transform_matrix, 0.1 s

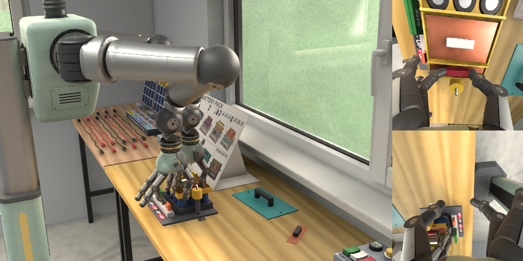R 302 -210 141, 1 -1 -100, -100 0 -1, 49, tips 0 -34 145, 23 102 129, 0 33 146, -23 103 129. L 419 -56 98, 0 0 -100, 100 1 0, 39, tips 0 29 145, 23 -78 145, 0 -27 146, -23 -78 145. Base. Camera -126 -1478 754, 35 89 -29, 92 -38 -4
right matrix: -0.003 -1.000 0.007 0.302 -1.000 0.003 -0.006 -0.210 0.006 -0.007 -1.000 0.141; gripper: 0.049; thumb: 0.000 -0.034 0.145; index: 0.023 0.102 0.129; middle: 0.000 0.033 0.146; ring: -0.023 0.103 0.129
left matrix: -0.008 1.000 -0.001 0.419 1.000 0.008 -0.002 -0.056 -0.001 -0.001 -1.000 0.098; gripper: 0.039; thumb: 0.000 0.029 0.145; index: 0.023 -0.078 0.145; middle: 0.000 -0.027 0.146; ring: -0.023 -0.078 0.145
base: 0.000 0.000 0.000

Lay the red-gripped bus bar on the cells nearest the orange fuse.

right matrix: -0.004 -1.000 0.007 0.302 -1.000 0.003 -0.008 -0.210 0.008 -0.007 -1.000 0.141; thumb: 0.000 -0.035 0.145
left matrix: -0.008 1.000 -0.001 0.419 1.000 0.008 -0.001 -0.056 -0.001 -0.001 -1.000 0.099; gripper: 0.026
